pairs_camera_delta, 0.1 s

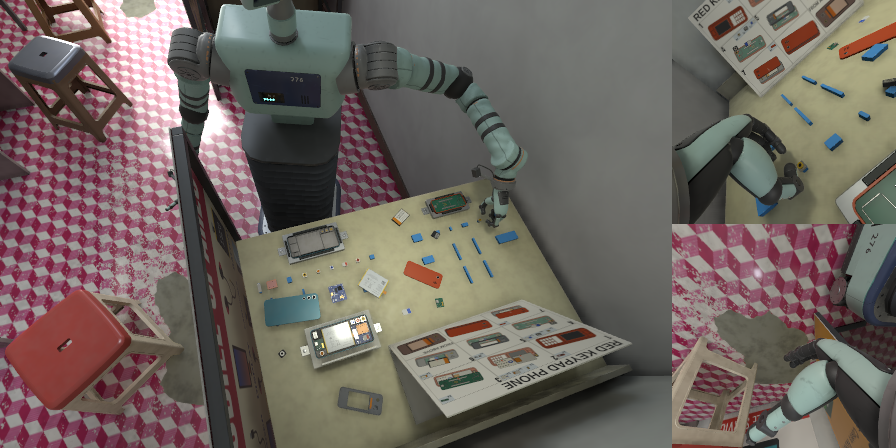R -663 -40 1402, -56 82 -12, 45 42 79, 81, tips 13 -10 103, 18 89 104, 3 90 105. L 462 -18 1041, -19 45 87, -28 -88 39, 9, tips 15 -24 90, 15 -54 91, 5 -37 62. Base. Camera 1759, 6 -42 -91

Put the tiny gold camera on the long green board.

R: position x=+0 y=+0 z=+0 | L: position x=-5 y=+5 z=+10 rotation rx=+0.1 ry=-0.5 rz=-0.9 grip=+1 thumb thumb_x=+0 thumb_y=+0 thumb_z=+0 index index_x=+0 index_y=+0 index_z=+0 middle middle_x=+0 middle_y=-1 middle_z=+0 | base forward=+0 left=+0 turn_left=+0.0
